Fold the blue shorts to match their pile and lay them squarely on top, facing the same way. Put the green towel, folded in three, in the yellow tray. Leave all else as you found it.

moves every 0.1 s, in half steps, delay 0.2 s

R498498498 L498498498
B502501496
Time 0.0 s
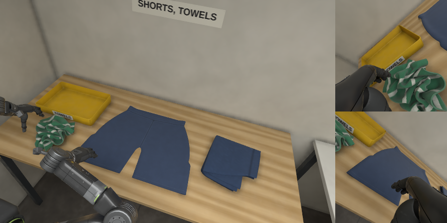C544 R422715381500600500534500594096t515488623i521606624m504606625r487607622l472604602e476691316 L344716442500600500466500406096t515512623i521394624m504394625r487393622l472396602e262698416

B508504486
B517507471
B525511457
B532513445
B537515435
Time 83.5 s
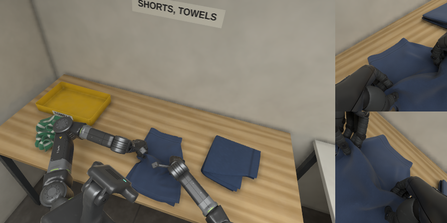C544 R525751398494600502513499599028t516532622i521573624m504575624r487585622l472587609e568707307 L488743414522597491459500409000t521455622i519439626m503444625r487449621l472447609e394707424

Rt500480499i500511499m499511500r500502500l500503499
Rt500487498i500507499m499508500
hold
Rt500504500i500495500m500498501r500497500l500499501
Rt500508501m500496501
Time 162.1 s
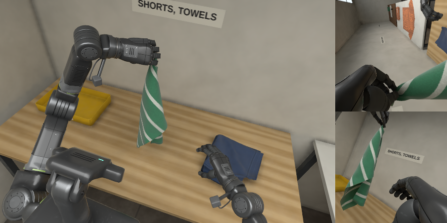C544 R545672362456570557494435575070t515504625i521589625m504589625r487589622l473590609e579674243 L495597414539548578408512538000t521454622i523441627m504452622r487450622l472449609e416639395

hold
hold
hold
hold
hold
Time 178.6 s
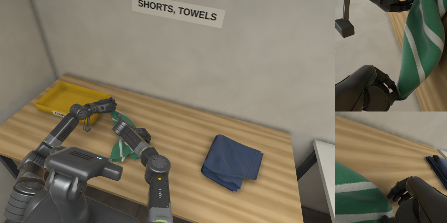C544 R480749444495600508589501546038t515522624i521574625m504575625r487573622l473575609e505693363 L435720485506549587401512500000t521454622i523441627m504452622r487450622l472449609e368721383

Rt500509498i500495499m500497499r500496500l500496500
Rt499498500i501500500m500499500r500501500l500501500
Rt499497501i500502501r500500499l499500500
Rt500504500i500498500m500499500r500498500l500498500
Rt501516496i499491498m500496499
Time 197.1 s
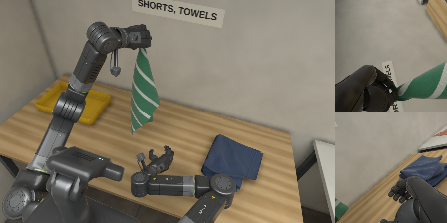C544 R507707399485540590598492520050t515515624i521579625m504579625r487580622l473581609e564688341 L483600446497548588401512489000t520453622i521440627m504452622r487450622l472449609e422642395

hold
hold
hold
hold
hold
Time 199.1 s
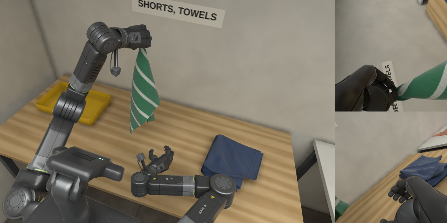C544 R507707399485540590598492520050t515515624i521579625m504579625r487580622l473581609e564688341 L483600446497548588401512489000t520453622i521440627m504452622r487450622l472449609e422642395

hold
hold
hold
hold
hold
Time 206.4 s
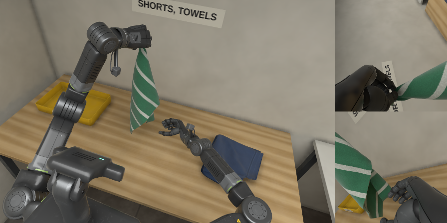C544 R510692422409535520521499598044t515517624i521576625m504577625r487577622l472579609e581683318 L483599446496548588401512489000t520453622i521440627m504451622r487450622l472449609e421642395

R488476522500472510500
R488478522500474510500
R488478522501476508500t500501500i500499500r500499500
R486482520501478508500i501500500
R487482518499478506500i501500500
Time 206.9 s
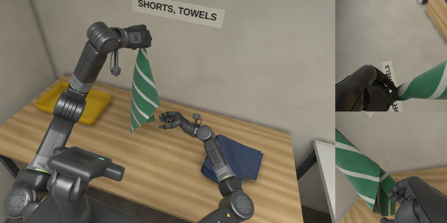C544 R508687427404527496496500600043t515518624i521575625m504576625r487577622l473578609e572691331 L483600446496548588401512489000t520453622i521440627m504451622r487450622l472449609e421642395

R489484516499482506500i500501500
R490484512499486504500i499500500
hold
R496496499
hold
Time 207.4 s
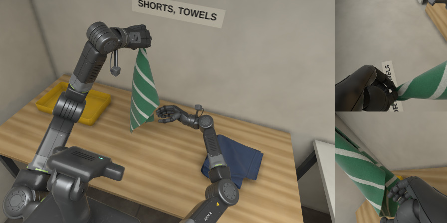C544 R506683431404522481480500598043t515518624i521576625m504576625r487576622l473578609e564691340 L483600446496548588401512489000t520453622i521440627m504451622r487450622l472449609e421642395

hold
hold
hold
hold
hold
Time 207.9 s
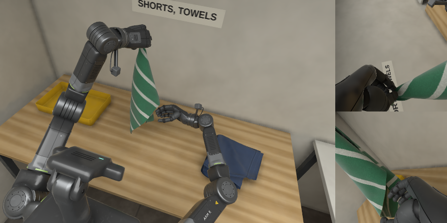C544 R506683431405522480480500598042t515518624i521575625m504576625r487576622l473578609e564691341 L483599446496548588401512489000t520453622i521440627m504451622r487450622l472449609e421642395

hold
hold
hold
hold
hold
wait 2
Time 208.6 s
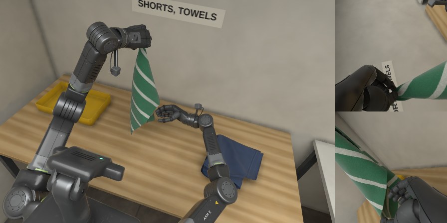C544 R506683431405522480480500598042t515518624i521575625m504576625r487576622l473578609e564691341 L483599446496548588401512489000t520453622i521440627m504451622r487450622l472449609e421642395

hold
hold
R492498499
R486498498
R482500497
R480502496
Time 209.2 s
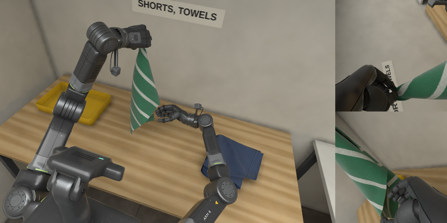C544 R504683431405522480480500598042t515518624i521575625m504576625r487576622l473578609e564691341 L483600446496548588401512489000t520453622i521440627m504451622r487450622l472449609e421642395

R477502494
R472502495
R472502495e497500504
R470502495e497498504
R472500495e495500503
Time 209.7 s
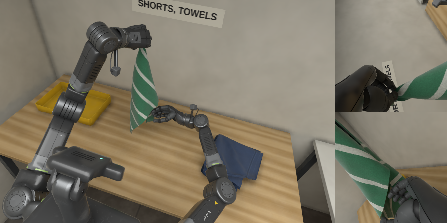C544 R499684431405522480480500598042t515518624i521575625m504576625r487576622l473578609e563692341 L483599446496548588401512489000t520453622i521440627m504451622r487450622l472449609e421642395

R470502495e493504505
R470502495e493504505
R472502495e495504505
R476500496e495502505
R478500496e495502505
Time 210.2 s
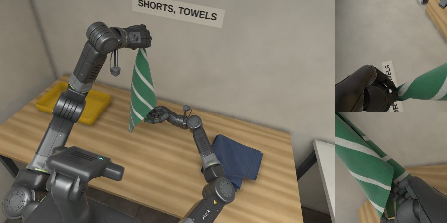C544 R492685430405522480480500598042t515518624i521575625m504576625r487576622l473578609e563692342 L483600446496548588401512489000t520453622i521440627m504451622r487450622l472449609e421642395

R480500496e495502505
R485500495e495502503
R492498497e497500504
Re498500502
hold
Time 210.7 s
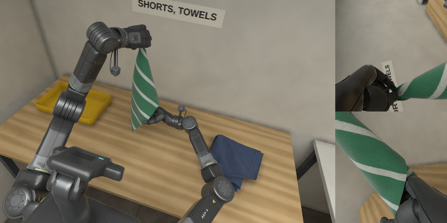C544 R488685430405522480480500598042t515518624i521575625m504576625r487576622l473578609e562693342 L483599446497548588401512489000t520453622i521440627m504451622r487450622l472449609e421642395

hold
hold
hold
hold
R498496498
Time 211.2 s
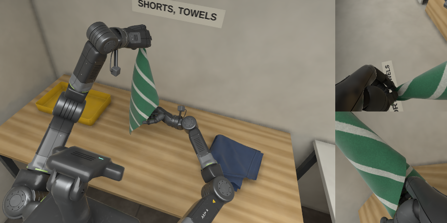C544 R488686430405522480480500598042t515518624i521575625m504576625r487576622l473578609e562692342 L483600446497548588401512489000t520453622i521440627m504451622r487450622l472449609e421642395

hold
hold
hold
hold
hold
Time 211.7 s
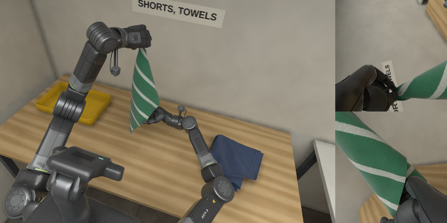C544 R488685430405522480480500598042t515518624i521575625m504576625r487576622l473578609e562692342 L483600446496548588401512489000t520453622i521440627m504451622r487450622l472449609e421642395

hold
hold
hold
hold
hold
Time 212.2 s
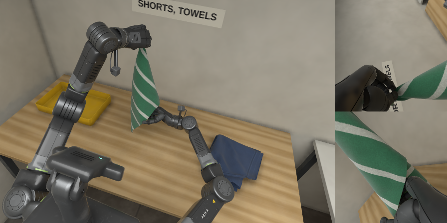C544 R488685430405522480480500598042t515518624i521575625m504576625r487576622l473578609e562692342 L483600446496548588401512489000t520453622i521440627m504451622r487450622l472449609e421642395

hold
hold
hold
hold
hold
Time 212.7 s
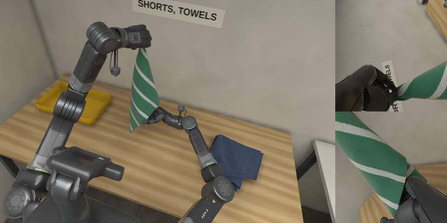C544 R488685430405522480480500598042t515518624i521575625m504576625r487576622l473578609e562692342 L483600446496548588401512489000t520453622i521440627m504451622r487450622l472449609e421642395

hold
hold
hold
hold
Rt500501500i500498500m500498500r500498500l500498500
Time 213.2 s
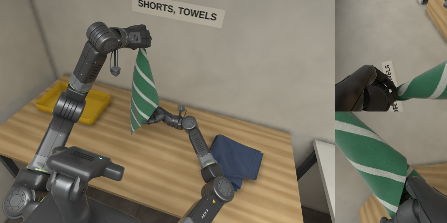C544 R488685430405522480480500598042t515518624i521575625m504576625r487576622l473578609e562692342 L483600446497548588401512489000t520453622i521440627m504451622r487450622l472449609e421642395

Rt500503500m500499500r500494500l500494500
Rt501512498i500494499m500497499l500494500
Rt499500500i500499500m500499500r500499500l500499500
Rt500507499i500495499m500497500r500497500l500496500
Rt499498501i500500501m500499500r500499500l500499500
Rt500501500i500499500r500498500l500497500
Rt501512498i500494499m500496500r500497500l500497500
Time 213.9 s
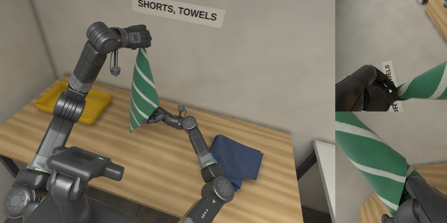C544 R488685430405522480480500598033t515524624i521571625m504573625r487571622l473573609e562692342 L483600446497548588401512489000t520453622i521440627m504451622r487450622l472449609e421642395

Rt500502501i500497500r500498500l500499500
Ri500498500m500496500l500499500
Rt500499500m500499500r500496500l500496500
Rt500499500m500498500r500499500l500499500
Rt500502500i500499500r500498500l500498500
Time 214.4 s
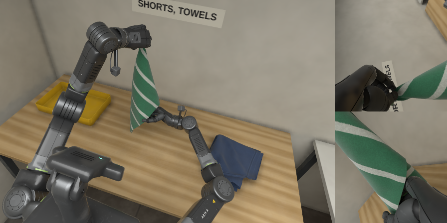C544 R488685430405522480480500598024t515528624i521566625m504568625r487567622l473569609e562692342 L483600446497548588401512489000t520453622i521440627m504451622r487450622l472449609e421642395

Rt500499500i500501500m500501500r500498500l500498500
Rt500507499i500497500m500499500r500497500l500497500
Rt500501500i500500501r500499500l500499500
Rt500502500i500499500m500499500r500499500l500499500
Rt501512496i500494498m500496499r500498500l500498500
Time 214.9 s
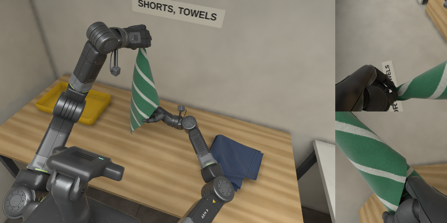C544 R488685430405522480480500598021t515530624i521566625m504567625r487563622l473565609e562692342 L483600446496548588401512489000t520453622i521440627m504451622r487450622l472449609e421642395

Rt500501501i500496500m500496501r500499500l500499500
Rm500496501r500499500l500499500
Rt500497501i500501500m501500500r500498500l500498500
Rt501516495i500492498m500495498r500495500l500495500
Rt500502500i500498500m500497500r500498500l500498500
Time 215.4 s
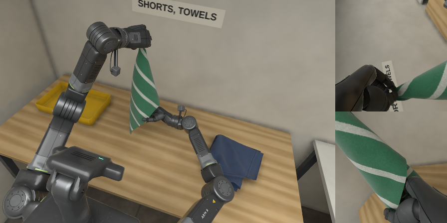C544 R488685430405522480480500598013t515534624i521561625m504562626r487561622l473563609e562692342 L483600446497548588401512489000t520453622i521440627m504451622r487450622l472449609e421642395

Ri500498501m500496501r500499500l500499500
Rt500504499i500497499m500499500r500497500l500497500
Rt502520492i500489496m500495497r500496500l500496500
Rt503527487i499486494m500493496r500496500
Rt504531482i499483492m500492496l500498500
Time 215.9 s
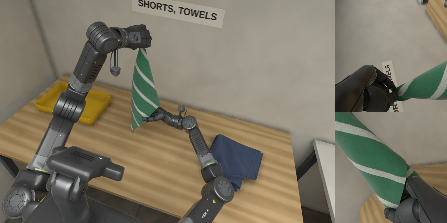C544 R488685430405522480480500598004t515539624i521557625m504558625r487558622l473559609e562692342 L483600446497548588401512489000t520453622i521440627m504451622r487450622l472449609e421642395

Rt505531482i499482492
Rm501492497
hold
Rt505531482i499481492r500499500l500499500
Rm500491496
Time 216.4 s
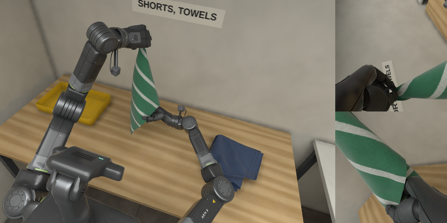C544 R488685430404522480480500598000t515545622i521557624m504556624r487554622l473556609e562692342 L483600446497548588401512489000t520453622i521440627m504451622r487450622l472449609e421642395

Rr500499500l500499500
Rt501531481r500499500l500499500
Ri490484493m501493497r500499500l500499500
hold
Ri494481492
